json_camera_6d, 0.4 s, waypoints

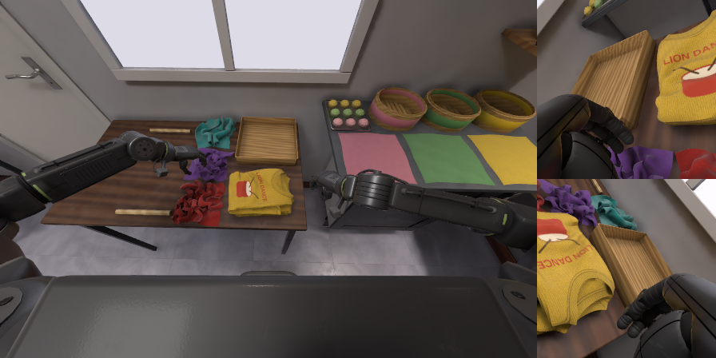R 158 43 568, -2 49 87, -49 -77 41, 30, tips 13 19 104, 17 61 105, 3 62 105, -10 62 102, -23 64 92. L -260 -38 646, 0 53 85, -76 55 -35, 44, tips 13 -11 104, 18 -68 105, 4 -68 105, -11 -68 102, -23 -70 92. Base. Head 0 58. Camera 1460, 0 -53 -85
{"right": {"position": [0.158, 0.043, 0.568], "rotation": [-0.871, 0.418, -0.257, -0.490, -0.768, 0.413], "gripper": 0.030, "thumb": [0.013, 0.019, 0.104], "index": [0.017, 0.061, 0.105], "middle": [0.003, 0.062, 0.105], "ring": [-0.010, 0.062, 0.102], "little": [-0.023, 0.064, 0.092]}, "left": {"position": [-0.260, -0.038, 0.646], "rotation": [0.652, 0.644, -0.401, -0.758, 0.552, -0.347], "gripper": 0.044, "thumb": [0.013, -0.011, 0.104], "index": [0.018, -0.068, 0.105], "middle": [0.004, -0.068, 0.105], "ring": [-0.011, -0.068, 0.102], "little": [-0.023, -0.070, 0.092]}, "base": [0.000, 0.000, 0.000], "head": [0.002, 1.011]}

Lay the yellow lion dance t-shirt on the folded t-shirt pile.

{"right": {"position": [0.079, 0.086, 0.666], "rotation": [-0.980, 0.174, -0.100, -0.191, -0.963, 0.193], "gripper": 0.032, "thumb": [0.013, 0.017, 0.104], "index": [0.018, 0.062, 0.105], "middle": [0.003, 0.061, 0.105], "ring": [-0.010, 0.062, 0.102], "little": [-0.023, 0.065, 0.092]}, "left": {"position": [-0.260, -0.038, 0.646], "rotation": [0.652, 0.644, -0.401, -0.758, 0.552, -0.347], "gripper": 0.044, "thumb": [0.012, -0.011, 0.104], "index": [0.018, -0.068, 0.105], "middle": [0.003, -0.069, 0.105], "ring": [-0.011, -0.068, 0.102], "little": [-0.023, -0.069, 0.092]}, "base": [0.000, 0.000, 0.000], "head": [0.003, 1.010]}
